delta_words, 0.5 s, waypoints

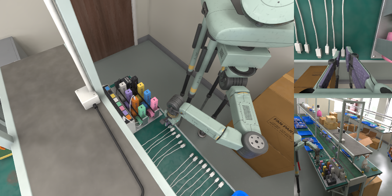R 147 888 418, 1 100 0, -58 0 81, 16. Base. Camera 928, 0 82 57, 100 0 0

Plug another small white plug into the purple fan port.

R left 6 down 18 near 2 tipaway 0 B500500500
